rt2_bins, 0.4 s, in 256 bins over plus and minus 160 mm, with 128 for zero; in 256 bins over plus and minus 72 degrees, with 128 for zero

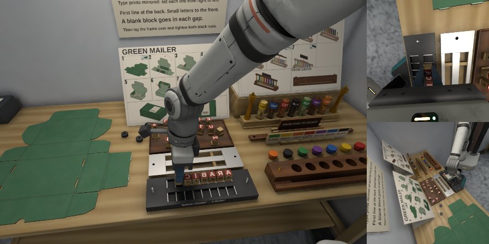R 493 62 60, -5 14 -99, 83 -54 -11, 18. Base. Camera 226 261 521, 60 -49 -63, -64 -77 -1

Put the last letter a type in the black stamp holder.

0 128 127 125 128 128 128 255 128 128 128
